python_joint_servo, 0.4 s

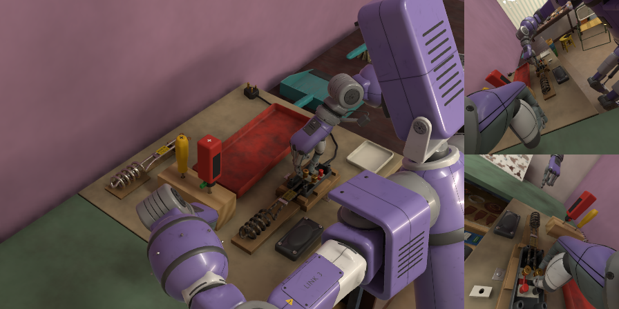R joints 113 49 -88 118 93 -53 -15, 434 -49 904, -1 -1 -100, 17 99 -1, 6, tips 16 34 124, 16 65 125, 6 44 64, -10 42 56. L joints 109 106 -73 119 127 -73 -59, 329 359 982, 0 0 -100, -36 93 0, 0, tips 21 -44 80, 17 -46 124, 6 -44 75, -10 -40 66. Torso joints 374. Base. Camera -335 856 1926, 58 -50 -64, -64 -77 2
right.servo_j([1.972, 0.860, -1.540, 2.053, 1.627, -0.932, -0.264])
right.gripper.move(0.006)
right.move_thumb(0.016, 0.034, 0.124)
right.move_index(0.016, 0.065, 0.125)
right.move_middle(0.006, 0.044, 0.064)
right.move_ring(-0.010, 0.042, 0.056)
left.servo_j([1.905, 1.851, -1.280, 2.075, 2.209, -1.275, -1.030])
left.gripper.move(0.000)
left.move_thumb(0.021, -0.044, 0.080)
left.move_index(0.017, -0.046, 0.124)
left.move_middle(0.006, -0.044, 0.075)
left.move_ring(-0.010, -0.040, 0.066)
torso.move(0.374)
base.move(0.000, 0.000, 0.000)

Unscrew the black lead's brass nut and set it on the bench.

right.servo_j([1.969, 0.894, -1.560, 2.248, 1.132, -0.973, 0.551])
right.gripper.move(0.009)
right.move_thumb(0.015, 0.030, 0.124)
right.move_index(0.016, 0.064, 0.125)
right.move_middle(0.006, 0.044, 0.068)
right.move_ring(-0.010, 0.040, 0.063)
left.servo_j([1.905, 1.851, -1.279, 2.076, 2.207, -1.274, -1.028])
left.move_index(0.017, -0.047, 0.125)
left.move_ring(-0.010, -0.040, 0.067)
